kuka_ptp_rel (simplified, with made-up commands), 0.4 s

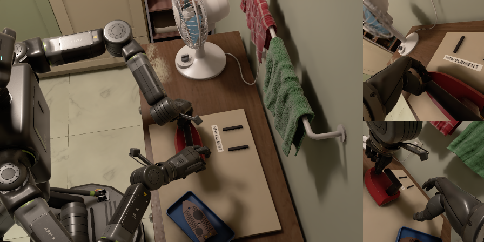R joints 86 63 -91 121 40 -38 54, 511 -169 158, 34 18 -92, 82 43 38, 80, tips 15 -1 125, 24 94 125, 6 94 125, -10 40 66, -22 39 59. L joints 93 8 -103 82 65 -102 132, 519 48 78, 0 0 -100, -53 -85 0, 23, tips 15 -27 124, 24 -64 126, 6 -66 125, -10 -40 66, -22 -39 59. Torso joints 285. Camera 422 -836 1343, 6 58 -82, 98 -19 -6

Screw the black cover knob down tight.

R: PTP_REL {A1 -0.03, A2 -0.06, A3 0.00, A4 -0.01, A5 -0.06, A6 -0.04, A7 0.05}
L: PTP_REL {A1 2.31, A2 8.59, A3 -2.81, A4 13.06, A5 -9.04, A6 15.25, A7 -20.53}
L: GRIP(6.5)
L: SET_thumb({thumb_x 0.4, thumb_y -2.6, thumb_z -0.4})
L: SET_index({index_x -1.1, index_y 2.5, index_z -1.0})
L: SET_middle({middle_x 0.0, middle_y 2.5, middle_z 0.3})
L: SET_ring({ring_x 0.1, ring_y 0.1, ring_z -4.3})
L: SET_little({little_x 0.4, little_y 0.2, little_z -4.1})
